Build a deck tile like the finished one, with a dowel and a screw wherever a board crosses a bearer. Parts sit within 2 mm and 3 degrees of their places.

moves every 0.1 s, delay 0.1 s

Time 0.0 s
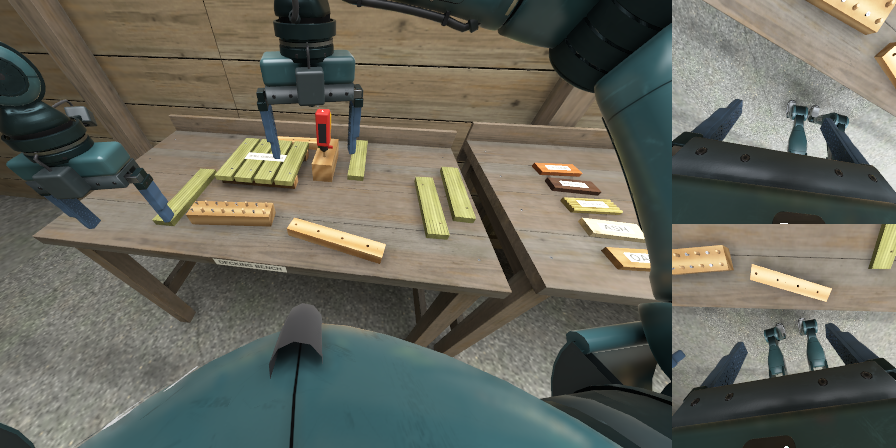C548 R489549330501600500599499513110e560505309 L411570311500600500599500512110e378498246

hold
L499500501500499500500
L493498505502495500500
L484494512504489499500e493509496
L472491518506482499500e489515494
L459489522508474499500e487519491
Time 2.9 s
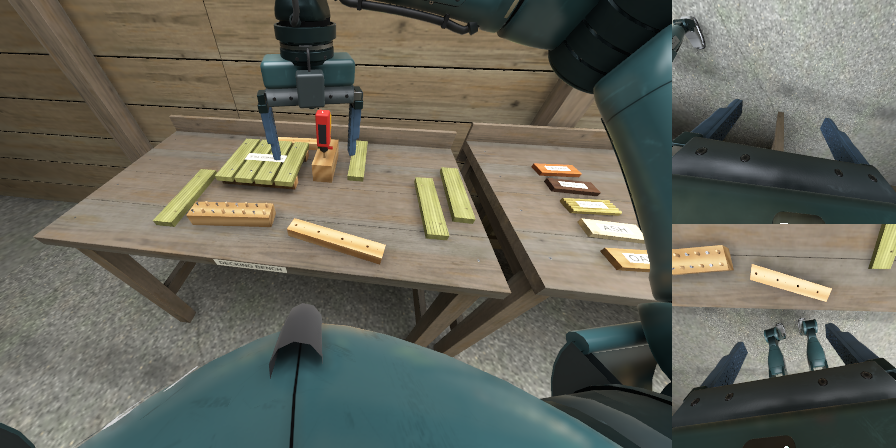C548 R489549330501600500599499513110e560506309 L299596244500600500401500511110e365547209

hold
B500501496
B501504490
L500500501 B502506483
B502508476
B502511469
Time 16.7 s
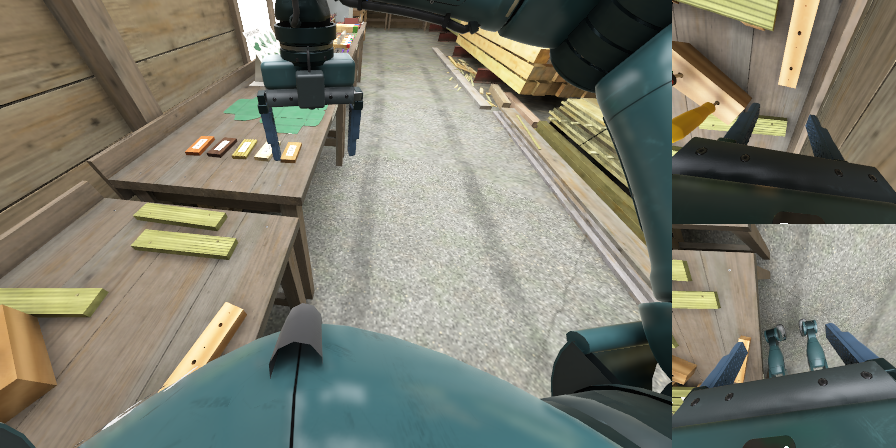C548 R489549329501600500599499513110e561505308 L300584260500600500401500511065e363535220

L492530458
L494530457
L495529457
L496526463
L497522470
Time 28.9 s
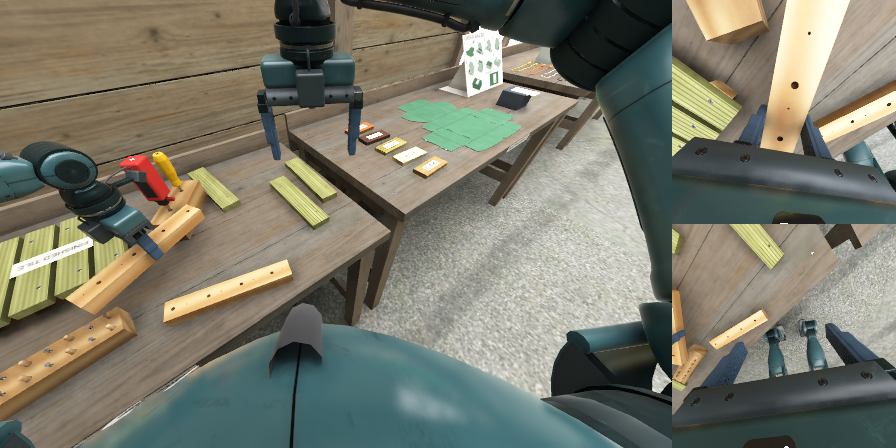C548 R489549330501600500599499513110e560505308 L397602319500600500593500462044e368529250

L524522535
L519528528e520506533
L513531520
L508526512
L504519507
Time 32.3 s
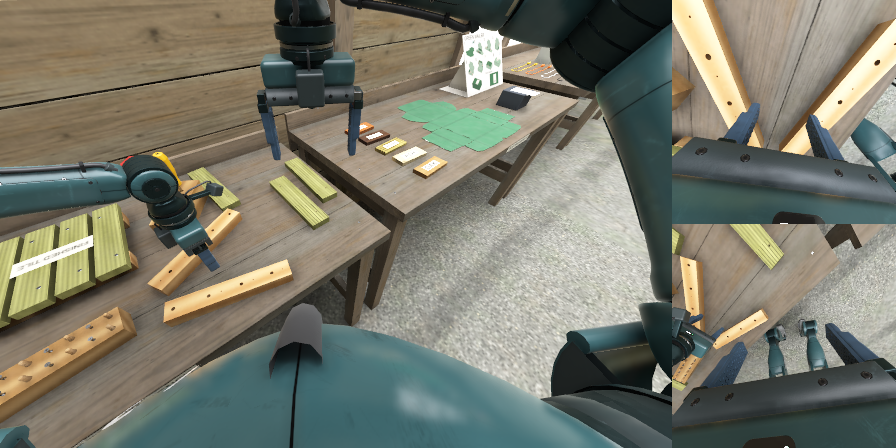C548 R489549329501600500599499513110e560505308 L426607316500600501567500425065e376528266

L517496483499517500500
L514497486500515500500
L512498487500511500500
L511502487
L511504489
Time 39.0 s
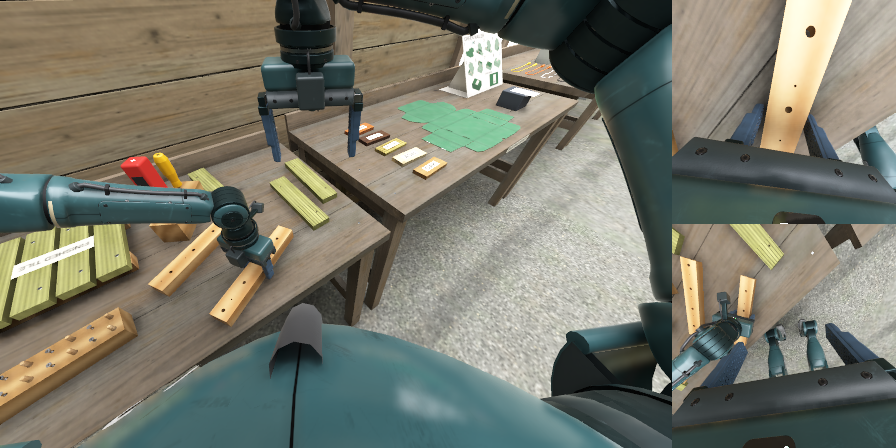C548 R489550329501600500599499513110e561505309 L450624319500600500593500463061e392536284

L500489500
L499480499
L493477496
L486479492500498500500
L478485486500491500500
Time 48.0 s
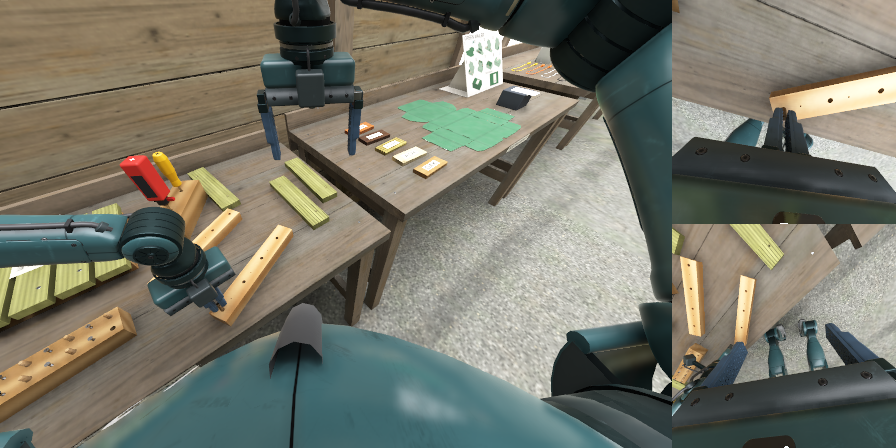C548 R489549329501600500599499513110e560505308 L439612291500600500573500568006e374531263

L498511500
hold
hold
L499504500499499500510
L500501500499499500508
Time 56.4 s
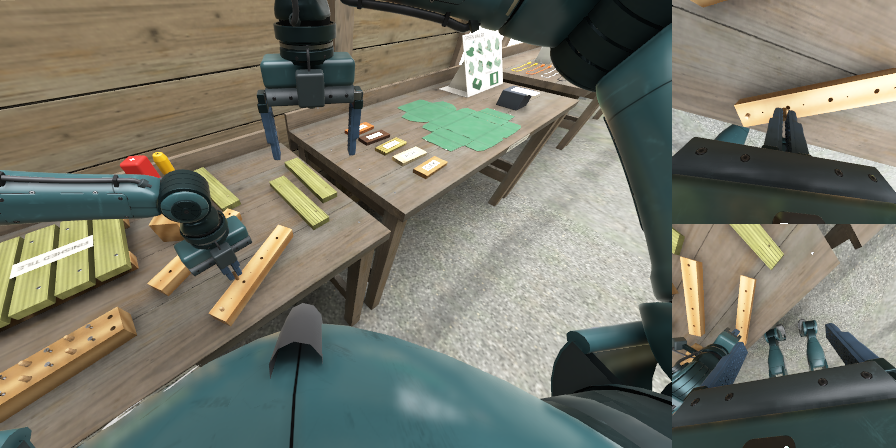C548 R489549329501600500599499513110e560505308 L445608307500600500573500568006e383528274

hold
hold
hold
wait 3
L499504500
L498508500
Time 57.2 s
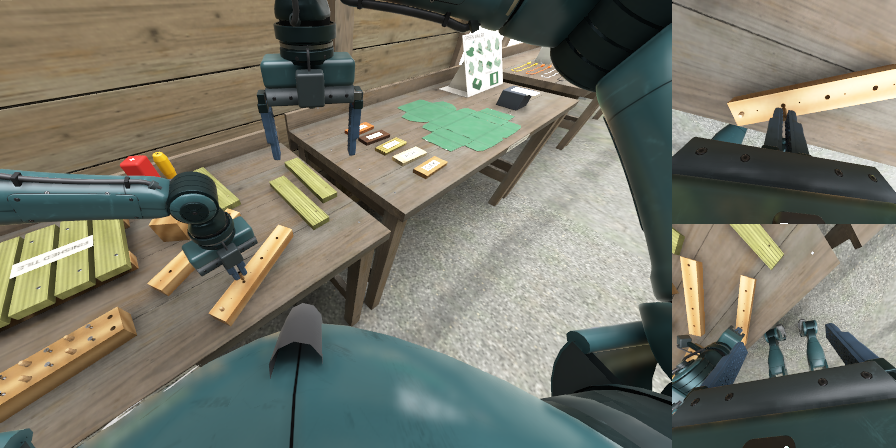C548 R489549330501600500599499513110e560505308 L446609308500600500573500568006e383529275

L499509500
L500509500
L499511499
L498513499
L498511499
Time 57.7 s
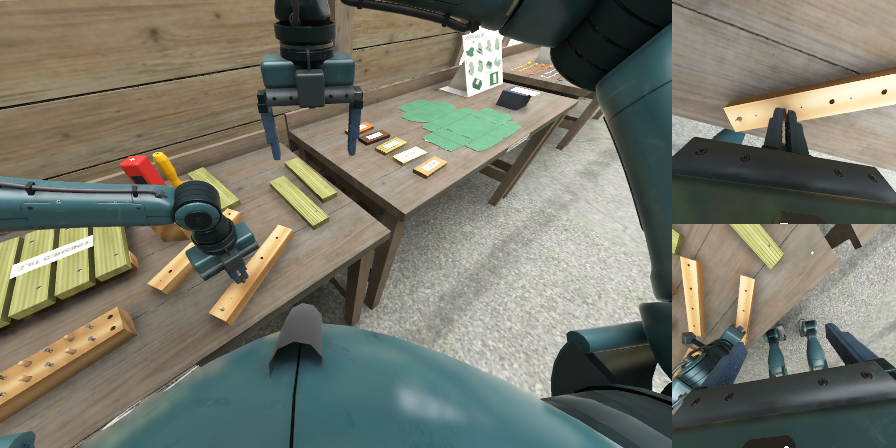C548 R489549330501600500599499513110e560505308 L445613308500600500573500568006e383531275

L498509499
hold
hold
L499505499500500500510e501497501
L500501500500500500508e500496500
L501492501
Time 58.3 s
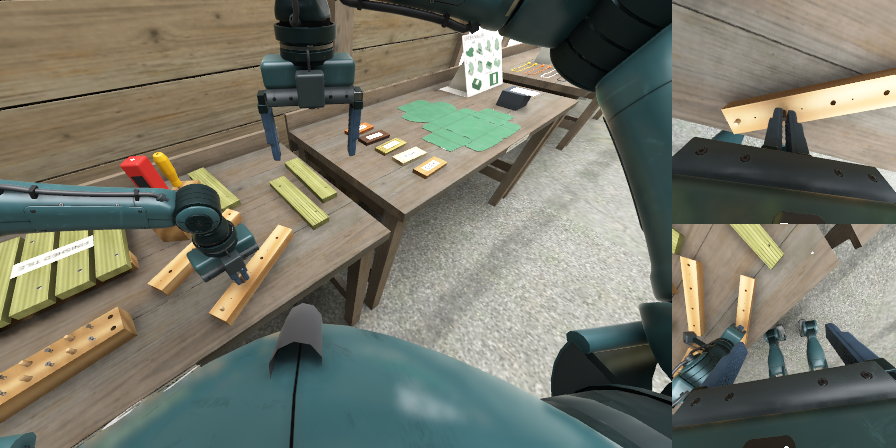C548 R489549329501600500599499513110e560505308 L445615307500600500573500568015e384531275

L501485500
L500489500
hold
hold
hold
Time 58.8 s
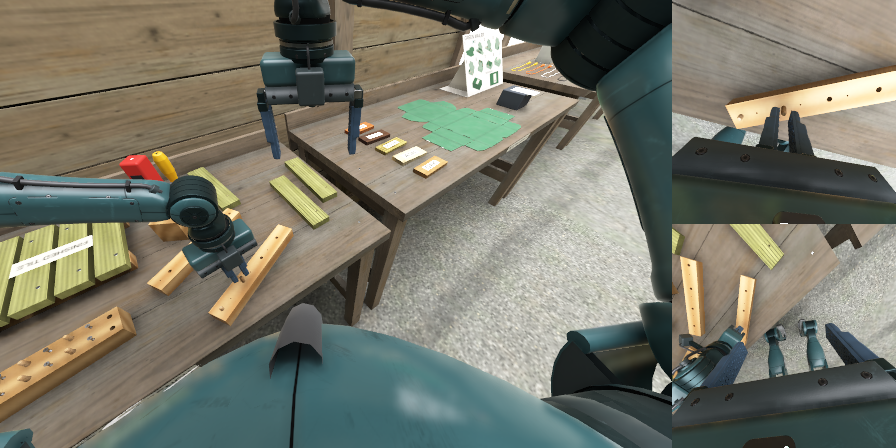C548 R489549330501600500599499513110e560505308 L445610308500600500573499568014e383529275

hold
hold
L500500500500500500486
hold
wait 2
L500504500
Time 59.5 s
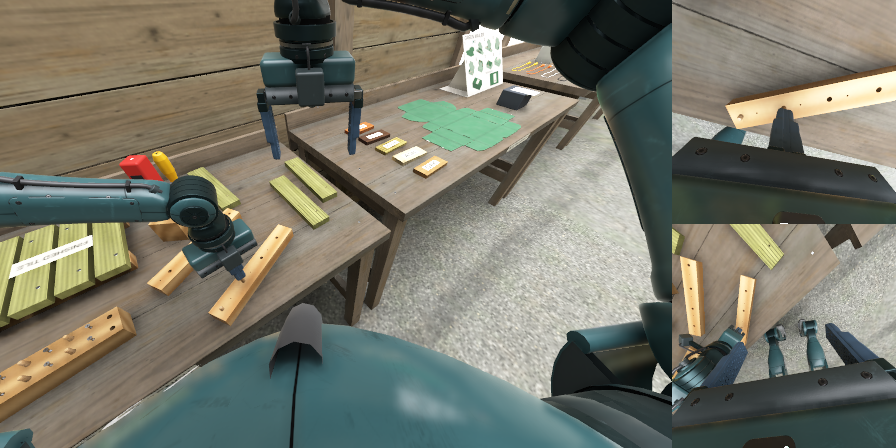C548 R489549329501600500599499513110e560505308 L445610308500600500573499568000e383529275

L500512500
L500518500
L500524500
L500525500
hold
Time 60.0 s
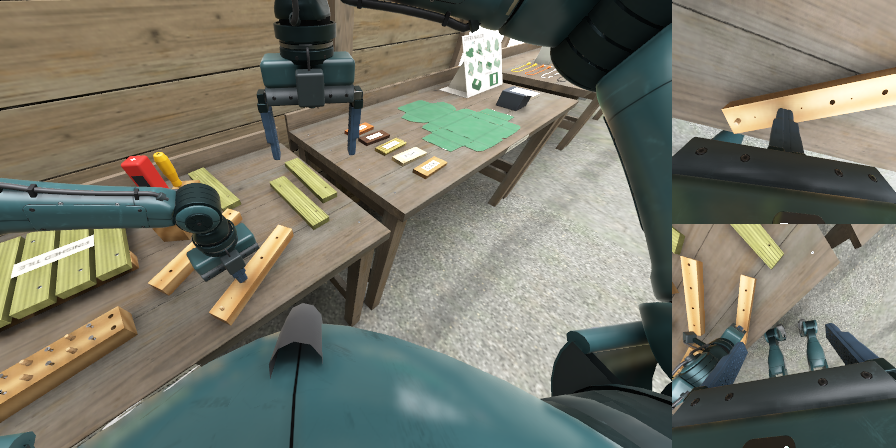C547 R489549330501600501599499513110e560505309 L445614308500600501573499568000e383531276

L499514500
L499506500
L500502500
L500502500
L500502500500500500500
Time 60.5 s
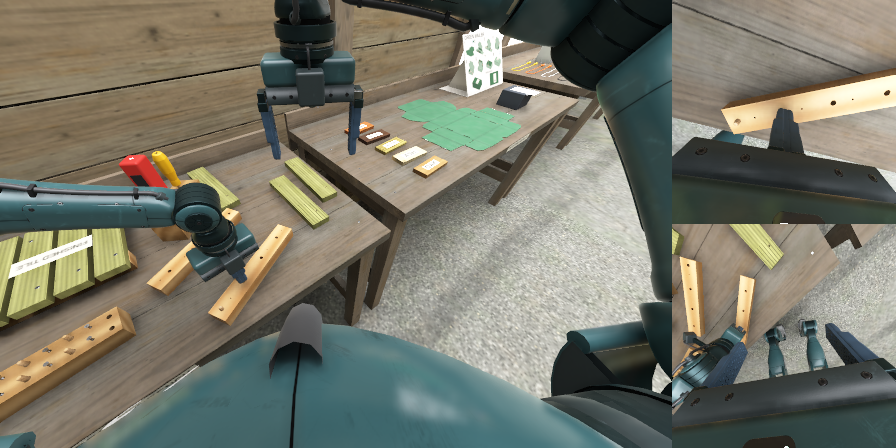C548 R489549330501600500599499513110e560505308 L445614308500600500573500568000e383531275

hold
hold
L493495496500500500520
L484489491e486491483
L473489485e479492472
L463492480e472497460
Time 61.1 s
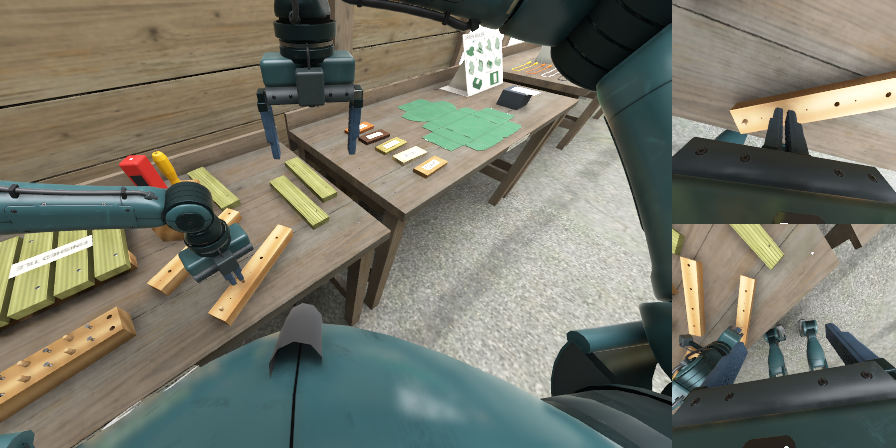C548 R489549329501600500599499513110e560505308 L441611305500600500573500568015e378529268

L455494476e470501450
L452495474e472504443
L451496472e477510438
L451496472
L451496472
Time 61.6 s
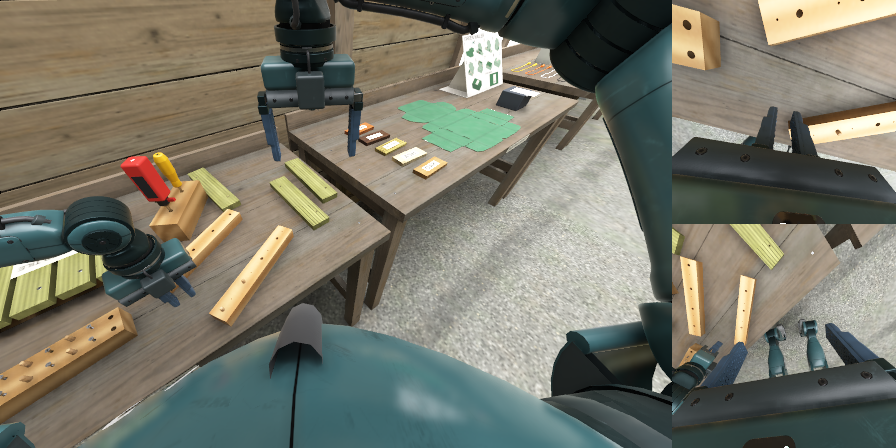C548 R489550330501600500599499513110e561505308 L419609293501600501573499568020e366532244

L451495472
L450495473499500501500
L451496474
L457497476
L465499480e510516467
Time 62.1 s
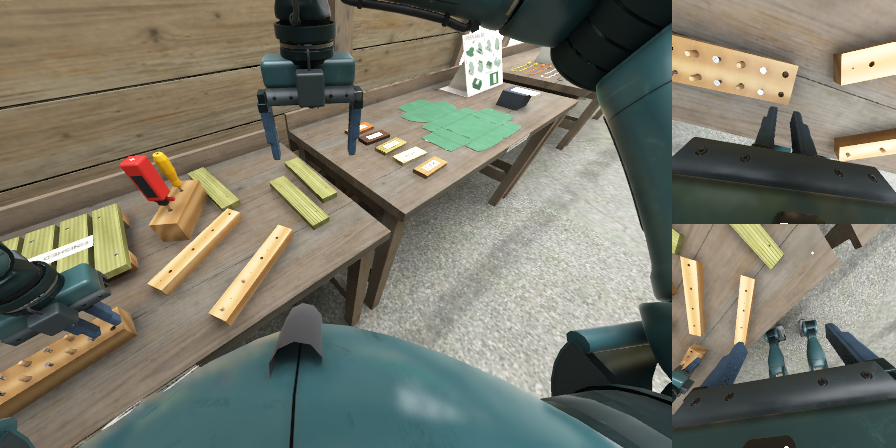C548 R489549330501600500599499513110e561505308 L390606277500600501573499568020e366544204

L473503486e507510477
L481506491e505506488
L490504495e502501494
Le501501499
hold
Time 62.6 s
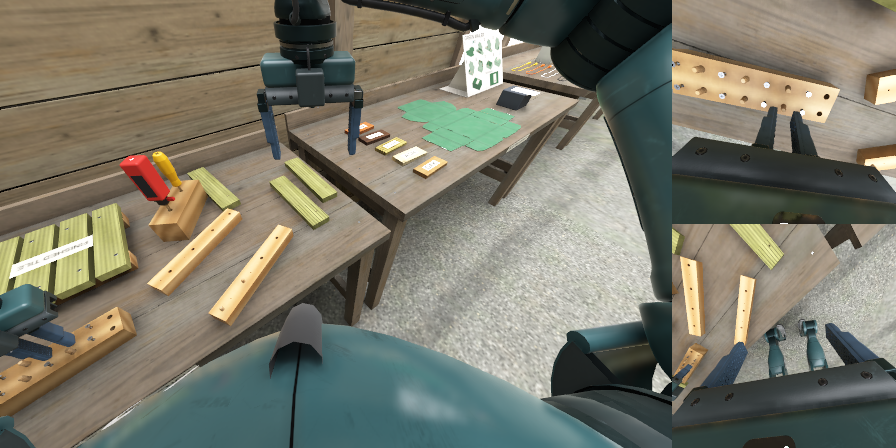C548 R489549330501600500599499513110e560505308 L379607271500600500573500568020e368547197

L500500500
hold
hold
hold
L500506500
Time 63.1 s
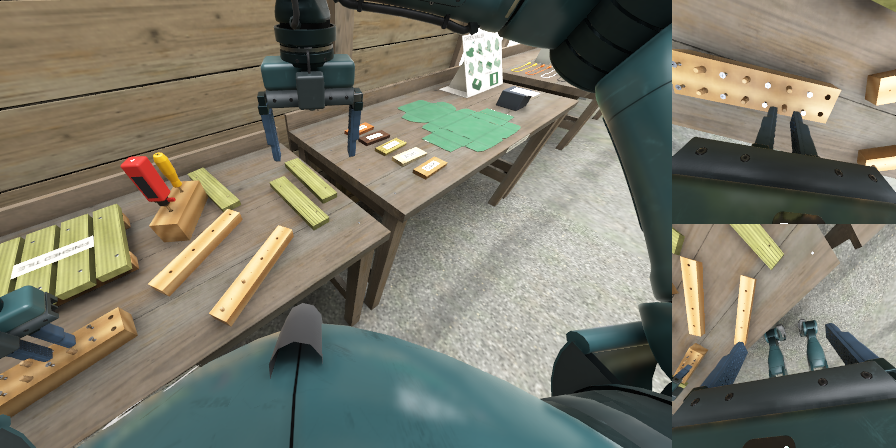C548 R489550329501600500599499513110e561505309 L379608271500600500573500568020e369548197

L500512500500500499500
L499514500
L499512500
L500507500
hold
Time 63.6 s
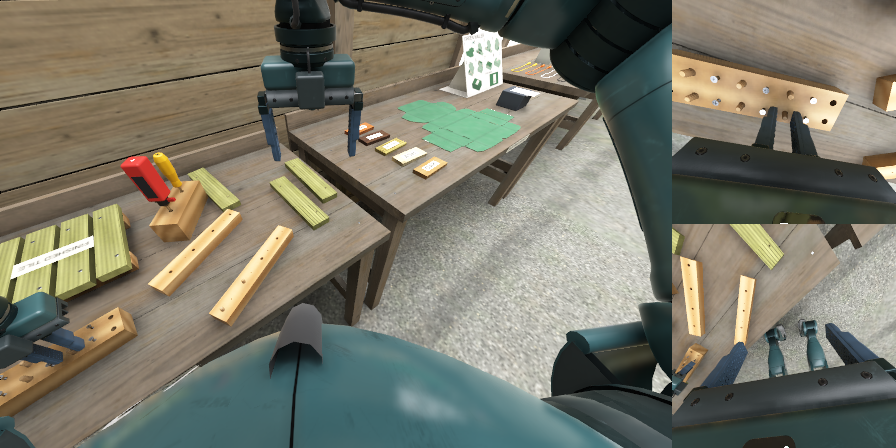C548 R489550330501600500599499513110e561505308 L379613271500600500573500568020e368547198

hold
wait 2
L500500499500500500480
hold
L500500500
hold
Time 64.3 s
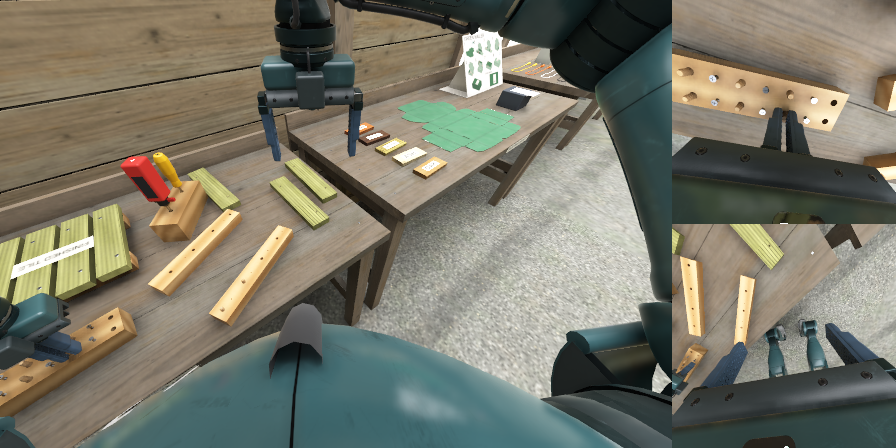C548 R489550330501600500599499513110e561505308 L379613271500600500573499568007e368547197

hold
hold
hold
hold
hold
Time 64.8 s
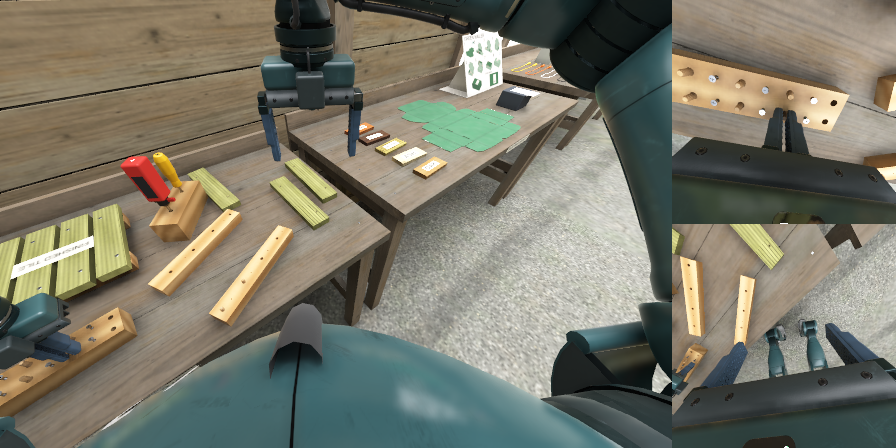C548 R489550329501600500599499513110e561505308 L379613271500600500573499568006e368547198

R512500501500502500500 L500489500
R526500502500505500500 L502479502
R541500503500508500500 L514481510
R549500503500509500500 L526489519
R554500504500510500500 L536496527
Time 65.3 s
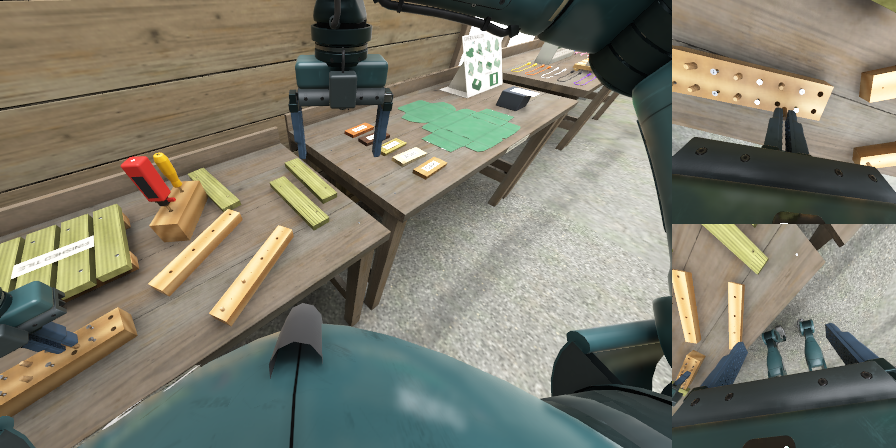C548 R502550331501600500600499504110e570506308 L383607274500600500573499568006e368546199

R555500504500510500500 L542499530
R555500504500510500500e543507481 L544500532501500500500
R554500504500510500500e540506478 L544501533
R554500504500510500500e537508478 L544501532
R555500504499510499500e535510478 L544500532
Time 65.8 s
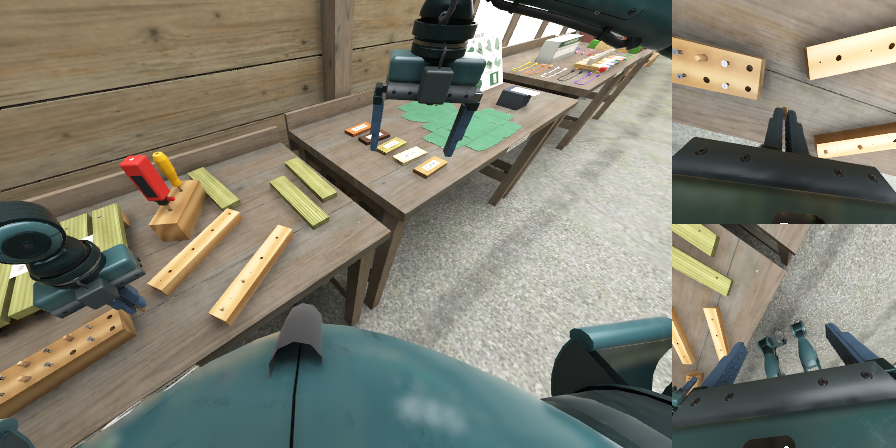C548 R532549333500600501599500485110e595509298 L406606290500600500573500568006e363536227

R555500504500510499500e532511477 L544500532
R554500504500510500500e529511476 L544501532
R554500503500510500500 L544500532
R555500504500511500500 L544500532e531490552
R554500504500511500500 L544500532
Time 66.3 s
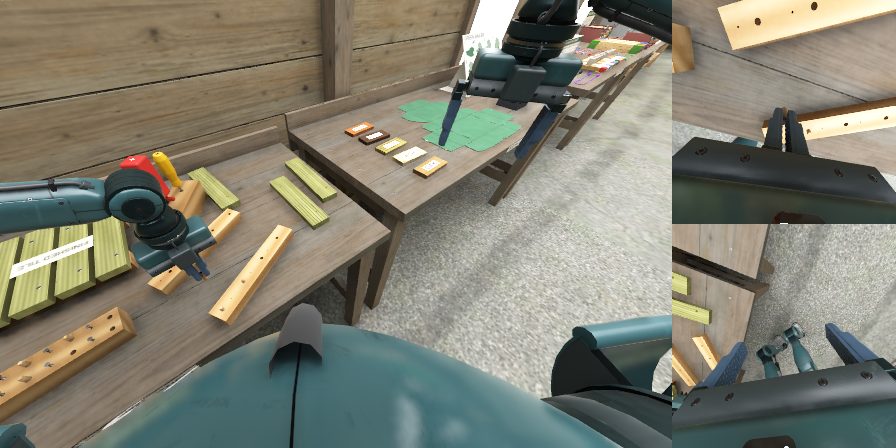C548 R562549335500600500594500467110e612516285 L430606308500600500573500568006e373528260

R554500504500510500500 L542501530
R554499504500510499500 L537502526
R551500503500510499500e512507483 L529502521
R541500503500508500500e508503487 L521505516
R528500502500505500500 L515507511
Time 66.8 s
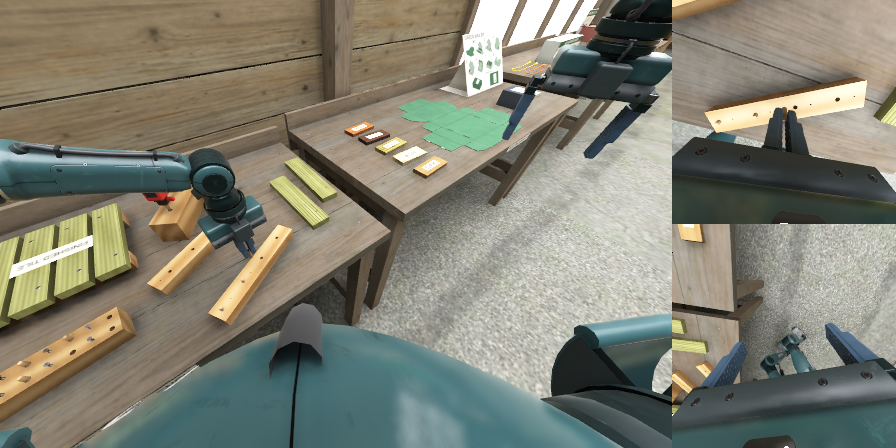C548 R590549337500600500586500449110e621522275 L449607322500600500573500568006e390527281

R514500501 L508506505
L502502502
R500500500
R500500500
hold
hold
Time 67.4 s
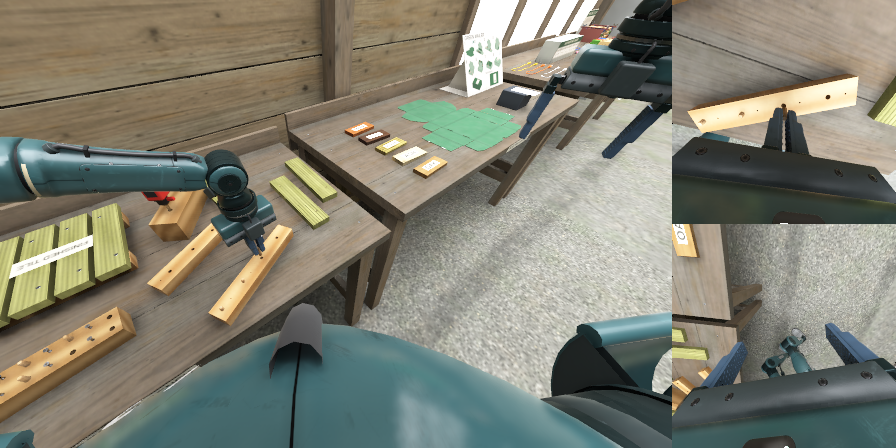C548 R596549337500600500585500447110e622522273 L452609324500600500573500568006e394528284

hold
L500503500
L500507500
L500509499
L500509499
L499512500
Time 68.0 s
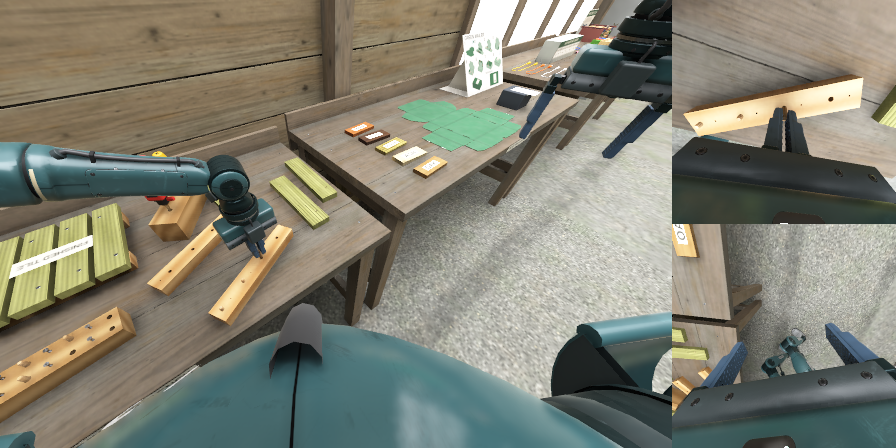C548 R596549337500600500585500447110e622522273 L452612324500600500573500568006e394529285

L499514500
L498512499
hold
hold
L499505500499500500510
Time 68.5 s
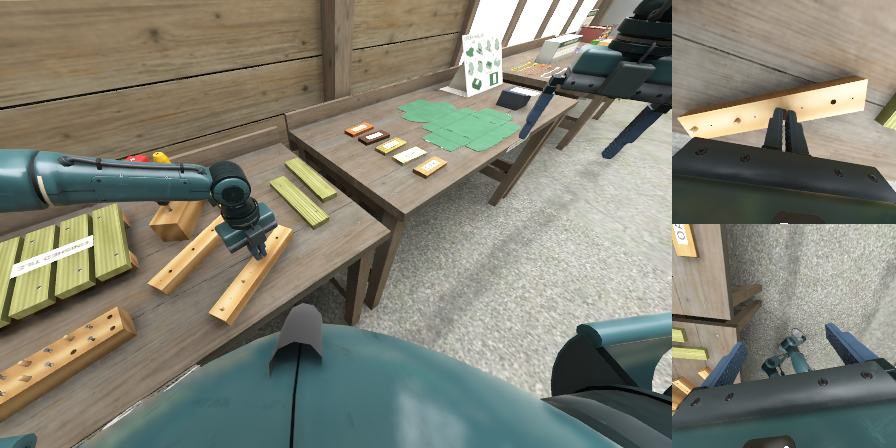C548 R596549337500600500585500447110e622522273 L452614324501600501573499568006e394531285

L500501500499500500508
L501492501e501493500
L501484500
L500489500
hold
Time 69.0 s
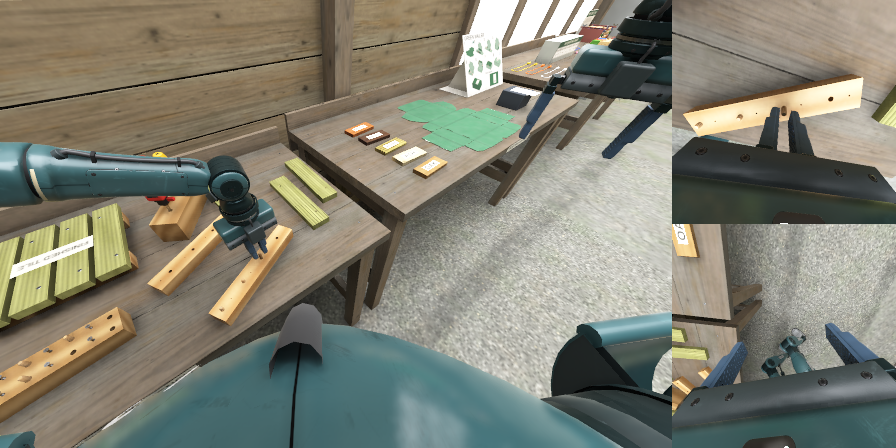C548 R596549337500600500585500447110e622522273 L452611324501600500573500568014e394529285

hold
hold
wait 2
L500500499500500500486
hold
L500500500
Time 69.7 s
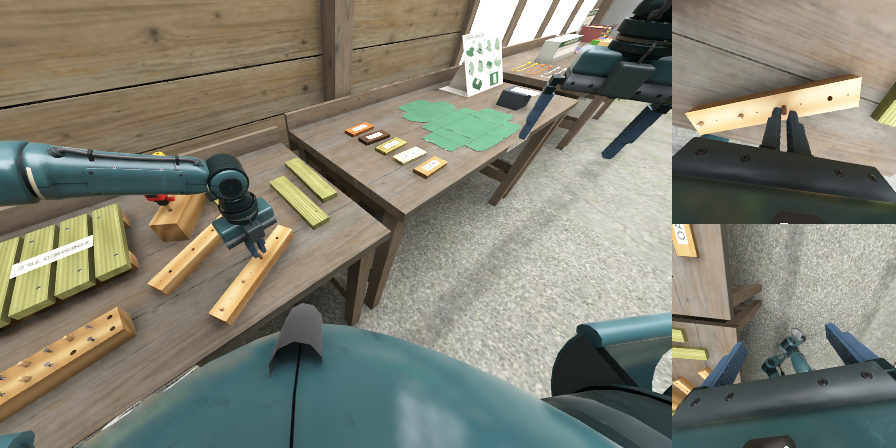C548 R596549337500600500585500447110e622522273 L452611324501600500573500568005e394529284

hold
L500505500
L500513500
L500518500
L500525500
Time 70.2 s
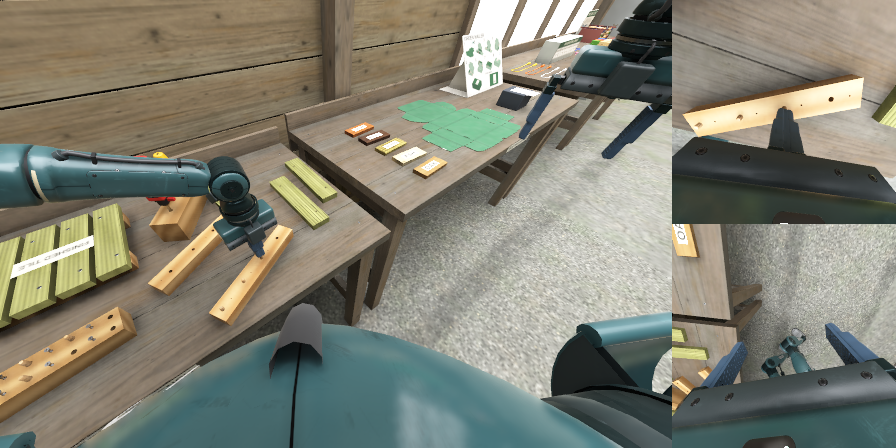C547 R596549337500600500585500447110e622523273 L452612324501600500573499568000e394530285

L500526500
hold
L499515500
L500507500
L500502500
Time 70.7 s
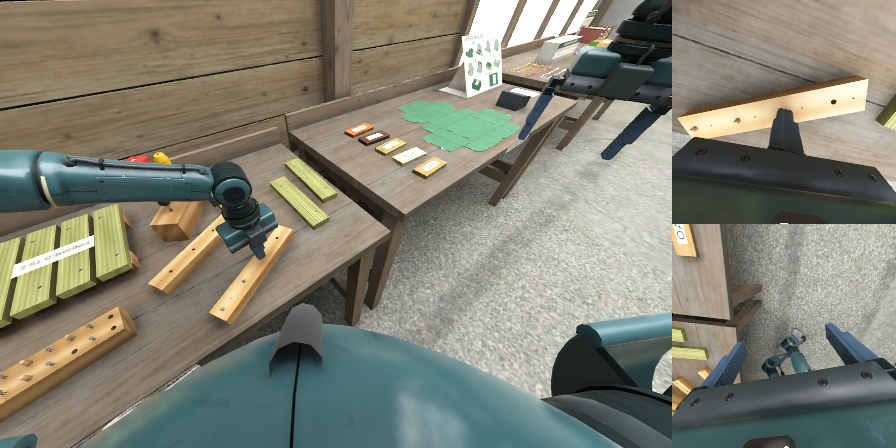C547 R596549337500600500585500447110e622523273 L452614324500600500573499568000e394531286

hold
L500502500500500500500
hold
hold
L494495497500500500520e496493496
L487490493
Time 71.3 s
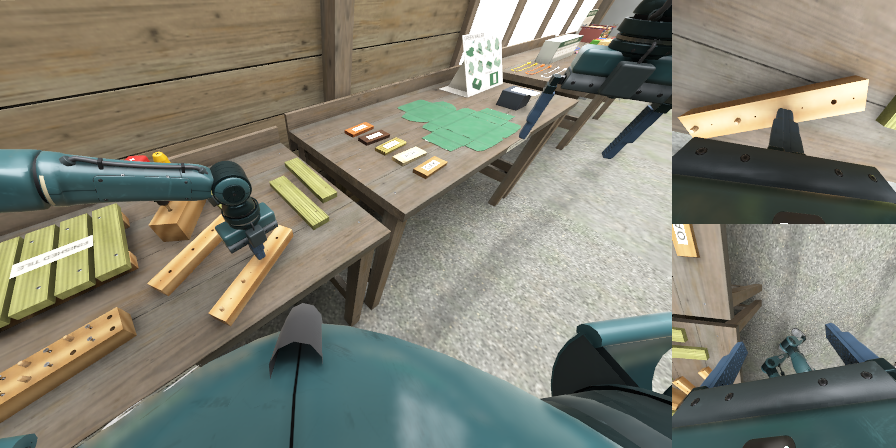C548 R596549337500600500585500447110e622522273 L452614324500600500573500568000e394531285

L477489487
L468493480
L460495476
L456496474
L455497473e469499456
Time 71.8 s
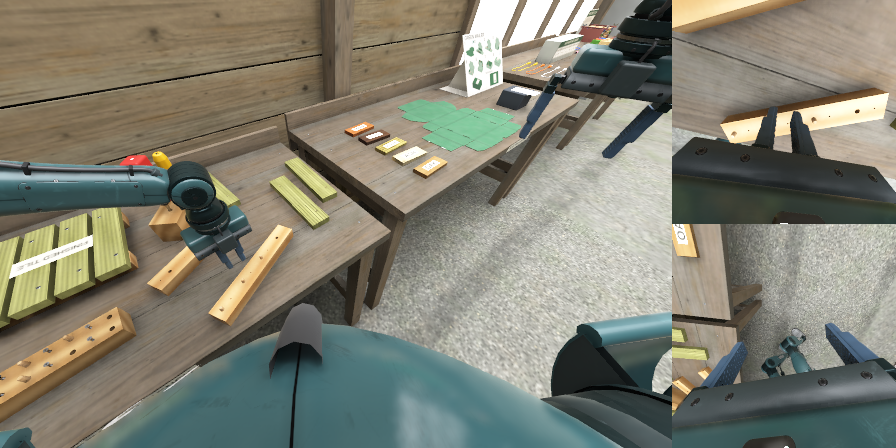C548 R596549337500600500585500447110e622522273 L438610315500600500573500568020e382528273

L455497473e472500453
L456496473e475504450
L456496473e479508449
L455497473e483512447
L455497473e487517445
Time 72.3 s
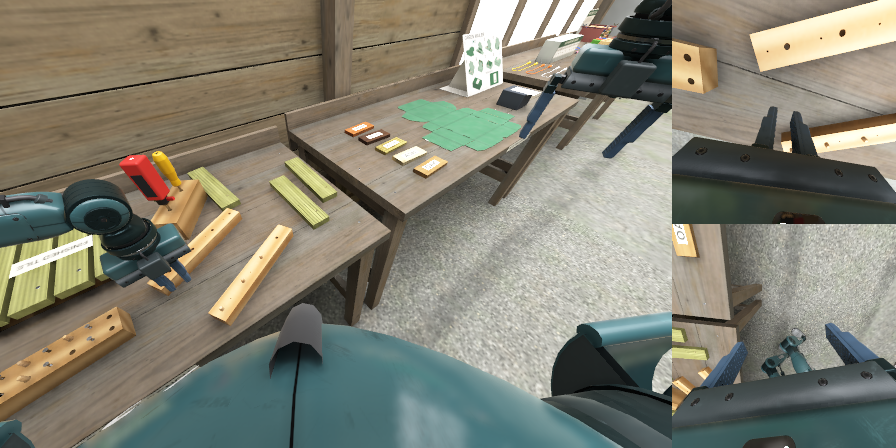C548 R596549337500600500585500447110e622522273 L414608300501600500573499568020e367530246

L456497472
L455497473
L455497473
L457497474
L463498478
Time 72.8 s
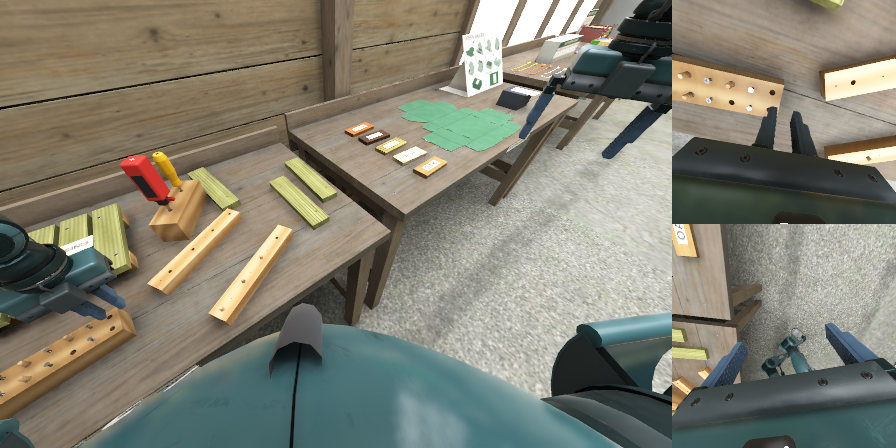C548 R596549337500600500585500447110e622522273 L387606284501600501573499568020e364541211

L471500482
L478503487
L484506491
L492505495
hold
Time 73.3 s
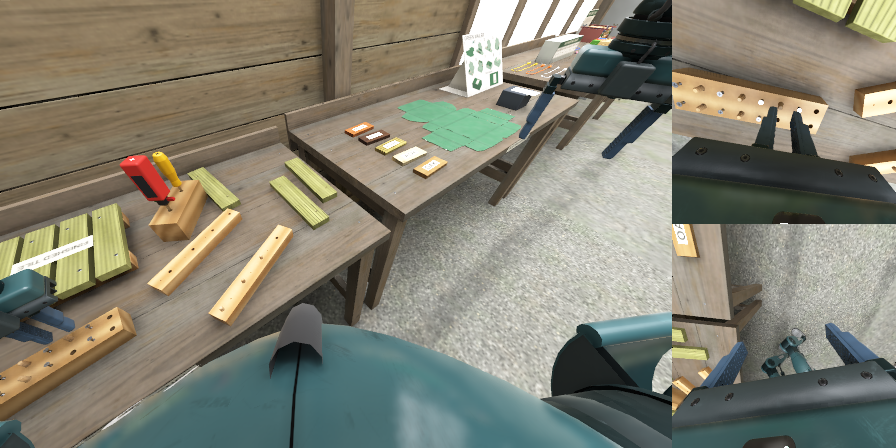C548 R596549337500600500585500447110e622522273 L374607277500600501573499568020e367544202

L500500500
hold
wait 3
L500500501
hold
hold
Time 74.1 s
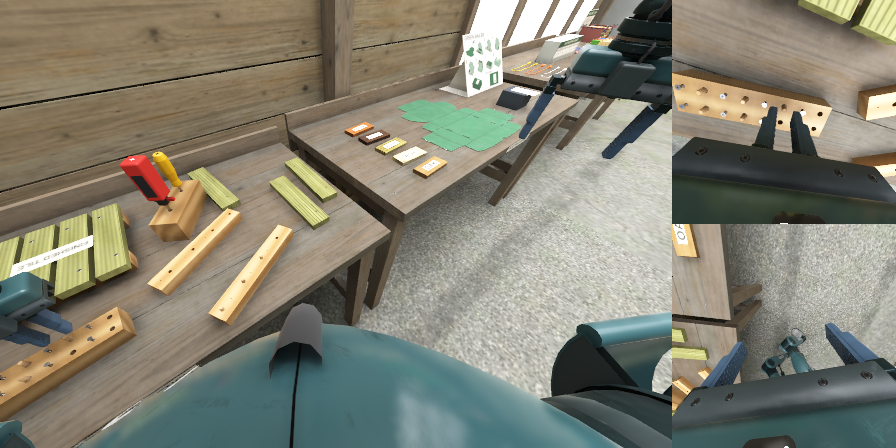C548 R596549337500600500585500447110e622522273 L374607277500600500573500568020e366544202

hold
L500506501
L500511501
L500513500
L500512500
L500507500
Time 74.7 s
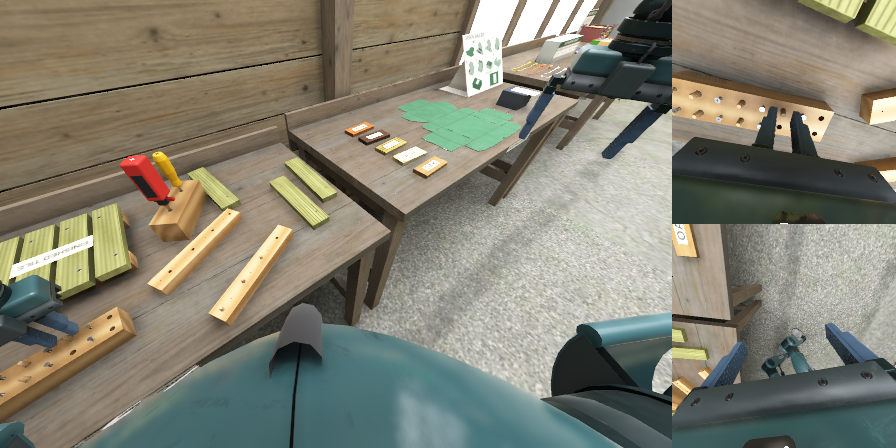C548 R596549337500600500585500447110e622522273 L374611277500600500573500568020e366543203

hold
hold
L500500500500500500480
hold
hold
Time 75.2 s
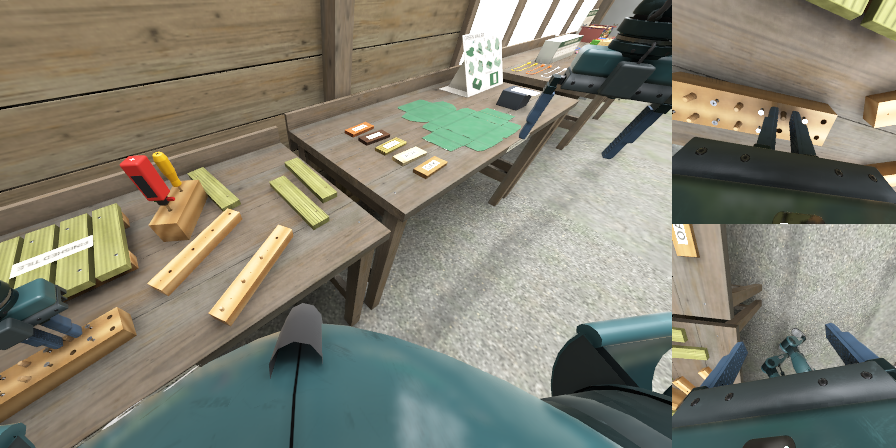C548 R596549337500600500585500447110e622522273 L374613277500600500573500568008e366543204

hold
hold
hold
L501488500
L504478502
L515481511
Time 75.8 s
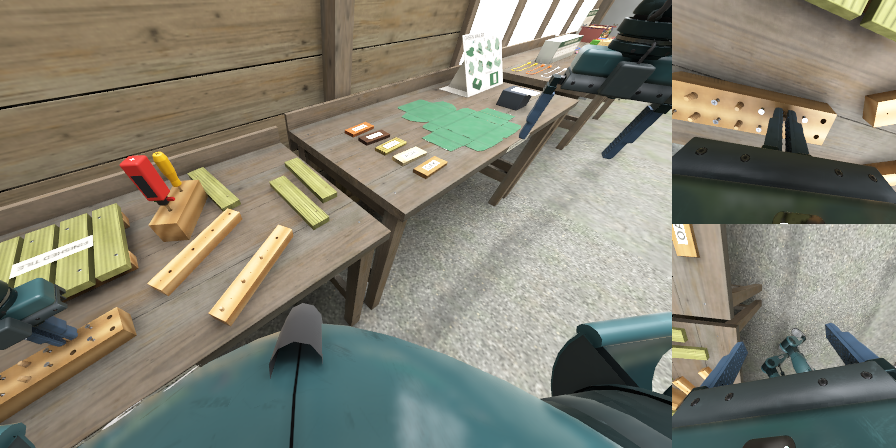C548 R596549337500600500585500447110e622522272 L374609277500600501573500568006e366543203

L527490521
L537497529
L542499532
L544500533
L545501534e503483555
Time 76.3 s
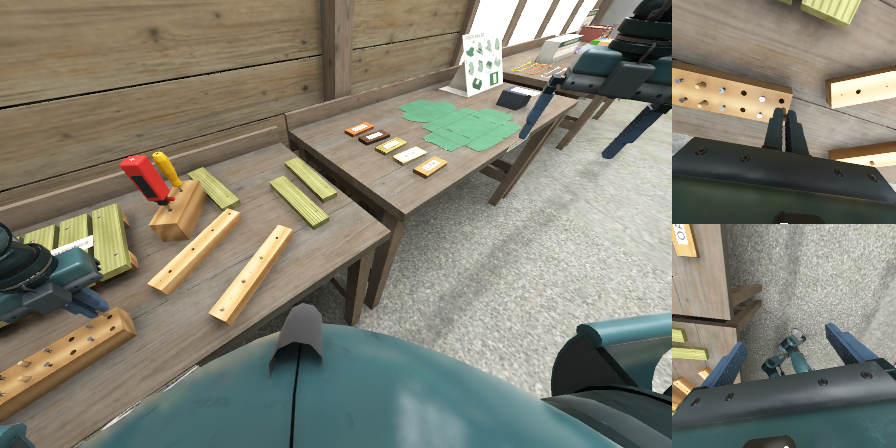C548 R596549337500600500585500447110e622522273 L389605288500600500573500568006e363538219

L545501534e508481558
L544500534
L544500533
L545500534
L545501534
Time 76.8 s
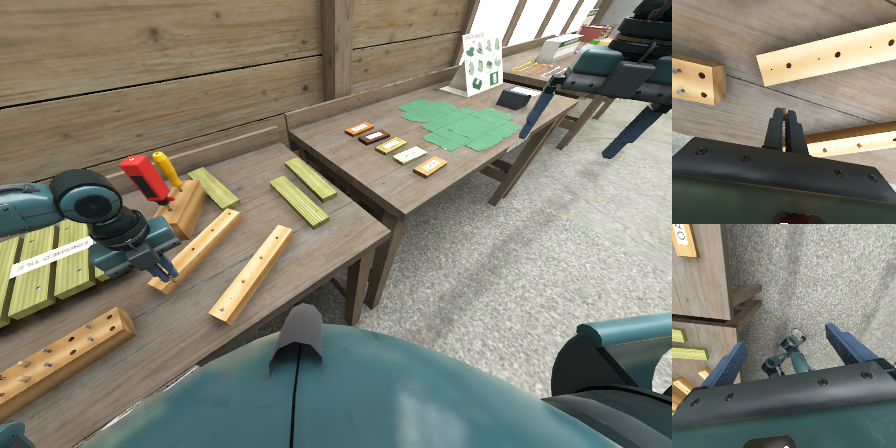C548 R596549337500600500585500447110e622522273 L416606308500600500573500568006e371530256

L545501533e530495549
L544500533e533495545
L544500533e536498542
L545501533e537502538
L543501532e538504534
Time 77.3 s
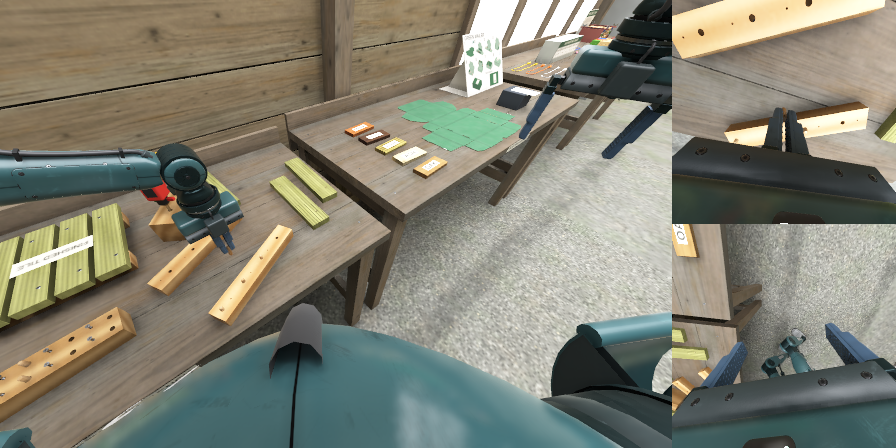C548 R596549337500600500585500447110e622522273 L438606325500600499573501568006e385528277

L537501528e535503527
L531502523
L523505517
L515508511
L507505506
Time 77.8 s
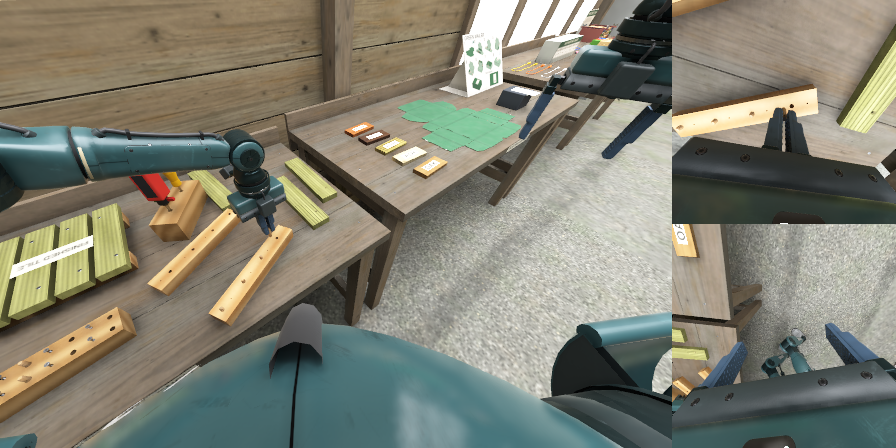C548 R596549337500600500585500447110e622522273 L456608339500600499573500568006e403531291

L502501502
hold
hold
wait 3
L500504500
L499508501
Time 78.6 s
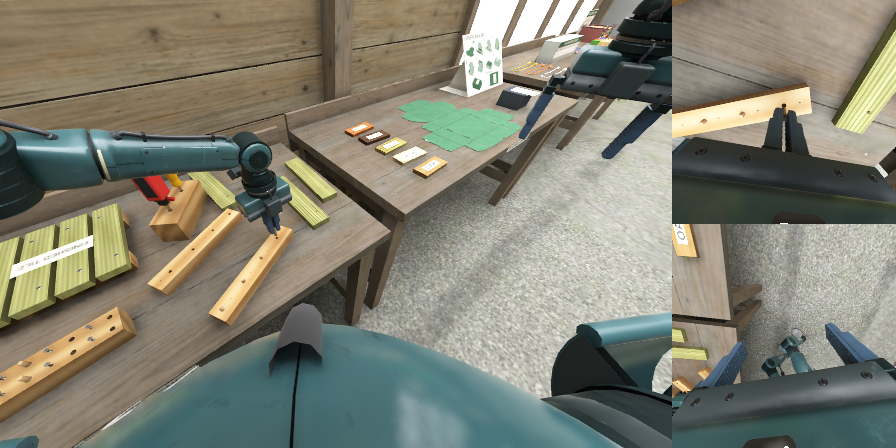C548 R596549337500600500585500447110e622523273 L458609340500600500573500568006e405532292

L499509501
L500509500
L500512499
L499515499
L499513499
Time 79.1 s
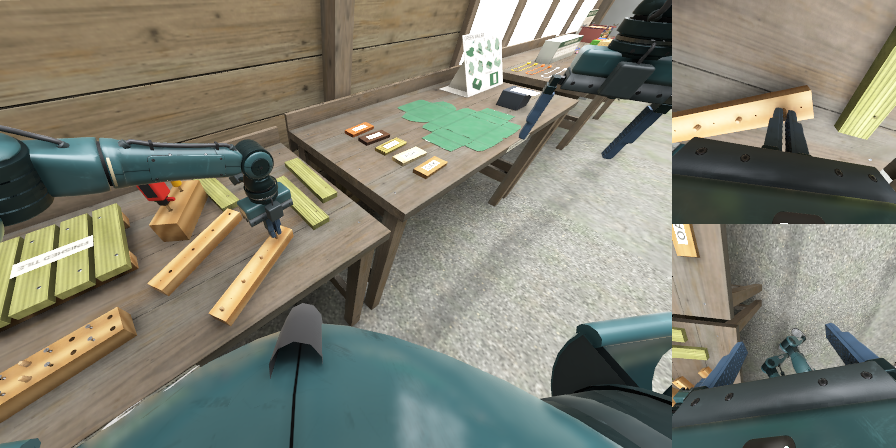C548 R596549337500600500585500447110e622523273 L458613340500600500573500568006e406534293

hold
L499510499
hold
L499509499500500500510
L499505500500500500508
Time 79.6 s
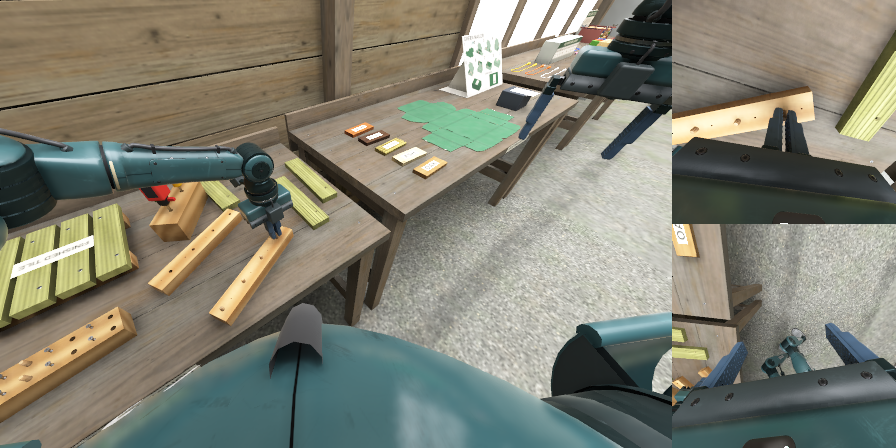C548 R596549337500600500585500447110e622523273 L458615340500600500573500568011e405536293

L501496501
L501486501
L500485500e499490499
L500490500e501490500
Le502496501
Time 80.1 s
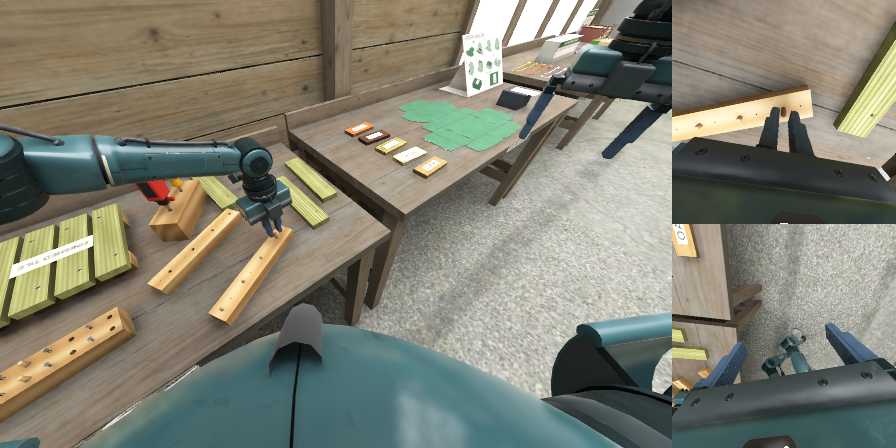C548 R596549337500600500585500447110e622522273 L458611340500600500573499568014e405533292

hold
hold
L500500500500500500486
hold
hold
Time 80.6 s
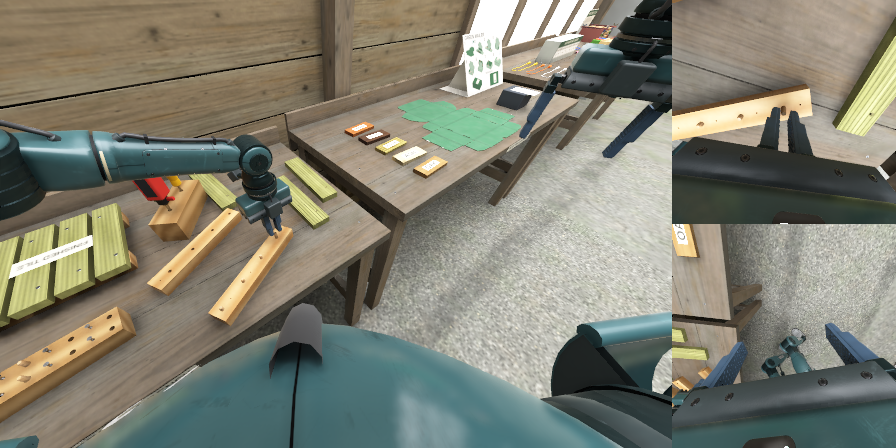C548 R596549337500600500585500447110e622522273 L458610340500600500573500568003e405532292

hold
L500502500
L500509500
L500517500
L500522500
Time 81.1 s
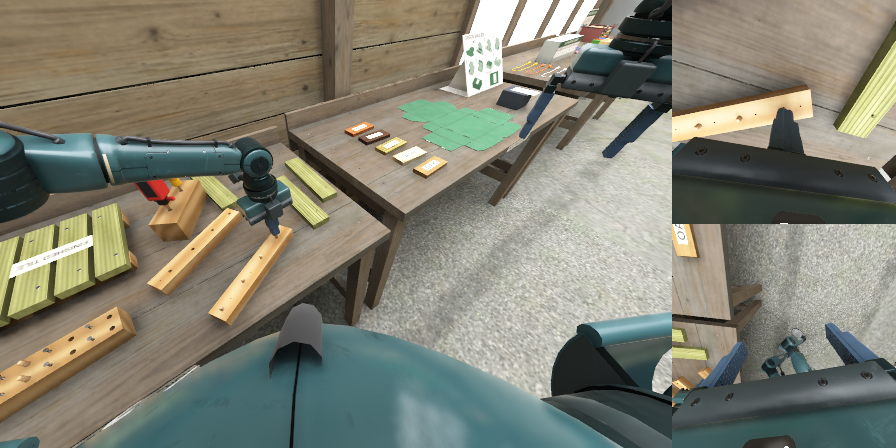C548 R596549337500600500585500447110e622522273 L458612341500600500573499568000e406533293

L499528500
L499526500
L499521500
L499512500
L499504500
